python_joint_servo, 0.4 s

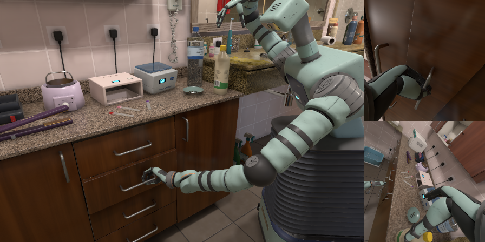R joints 161 71 -66 109 -128 141 -159, 457 -127 646, 0 0 -100, 100 0 0, 81, tips 13 -10 103, 18 89 104, 3 90 105. L joints 69 37 -64 56 -67 -30 131, 781 151 53, 72 -3 -69, -60 47 -64, 0, tips 11 -36 104, 18 -39 103, 4 -48 105. Torso joints 22. Camera 560 899 673, 9 -91 -41, -100 -10 -1
right.servo_j([2.815, 1.247, -1.149, 1.902, -2.237, 2.456, -2.780])
right.gripper.move(0.081)
right.move_thumb(0.013, -0.010, 0.103)
right.move_index(0.018, 0.089, 0.104)
right.move_middle(0.003, 0.090, 0.105)
left.servo_j([1.212, 0.637, -1.125, 0.973, -1.169, -0.531, 2.290])
left.gripper.move(0.000)
left.move_thumb(0.011, -0.036, 0.104)
left.move_index(0.018, -0.039, 0.103)
left.move_middle(0.004, -0.048, 0.105)
torso.move(0.022)

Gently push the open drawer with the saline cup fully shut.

right.servo_j([2.814, 1.247, -1.147, 1.906, -2.236, 2.456, -2.776])
left.servo_j([1.236, 0.602, -1.126, 0.922, -1.180, -0.519, 2.298])
left.move_thumb(0.016, -0.062, 0.091)
left.move_index(0.016, -0.028, 0.096)
left.move_middle(0.004, -0.041, 0.101)
